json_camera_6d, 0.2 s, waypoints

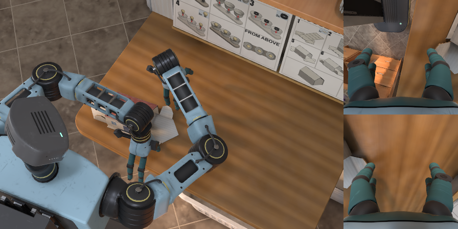R 25 -91 1782, 19 30 94, 35 -91 22, 111, tips 19 -61 133, 19 66 131, -19 66 131, -19 -66 131. L -87 151 1661, 3 65 76, 39 -71 59, 111, tips 19 62 133, 19 -66 131, -19 -66 131, -19 65 132. Camera 1582, -5 -46 -88
{"right": {"position": [0.025, -0.091, 1.782], "rotation": [-0.915, -0.290, 0.279, 0.354, -0.910, 0.215], "gripper": 0.111, "thumb": [0.019, -0.061, 0.133], "index": [0.019, 0.066, 0.131], "middle": [-0.019, 0.066, 0.131], "ring": [-0.019, -0.066, 0.131]}, "left": {"position": [-0.087, 0.151, 1.661], "rotation": [-0.919, -0.281, 0.276, 0.392, -0.708, 0.587], "gripper": 0.111, "thumb": [0.019, 0.062, 0.133], "index": [0.019, -0.066, 0.131], "middle": [-0.019, -0.066, 0.131], "ring": [-0.019, 0.065, 0.132]}}

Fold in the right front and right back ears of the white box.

{"right": {"position": [0.021, -0.087, 1.770], "rotation": [-0.917, -0.287, 0.278, 0.353, -0.909, 0.223], "gripper": 0.112, "thumb": [0.019, -0.074, 0.127], "index": [0.019, 0.065, 0.132], "middle": [-0.019, 0.065, 0.132], "ring": [-0.019, -0.066, 0.131]}, "left": {"position": [-0.084, 0.137, 1.657], "rotation": [-0.918, -0.283, 0.277, 0.394, -0.711, 0.583], "gripper": 0.112, "thumb": [0.019, 0.073, 0.128], "index": [0.019, -0.066, 0.131], "middle": [-0.019, -0.066, 0.131], "ring": [-0.019, 0.066, 0.131]}}
